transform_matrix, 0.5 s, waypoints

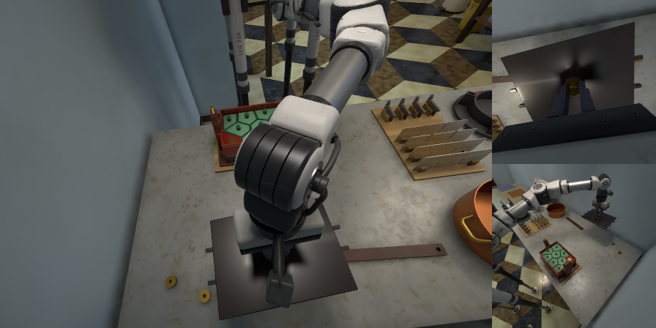R 896 -222 230, 10 -1 -99, -2 -100 1, 19. Base. Camera 981 -255 623, -56 3 -83, 19 98 -9
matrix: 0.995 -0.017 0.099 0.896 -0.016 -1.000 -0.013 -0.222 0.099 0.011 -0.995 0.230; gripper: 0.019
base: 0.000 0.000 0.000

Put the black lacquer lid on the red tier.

matrix: 0.995 -0.017 0.099 0.896 -0.016 -1.000 -0.013 -0.222 0.100 0.011 -0.995 0.231; gripper: 0.000
base: -0.001 0.000 0.064
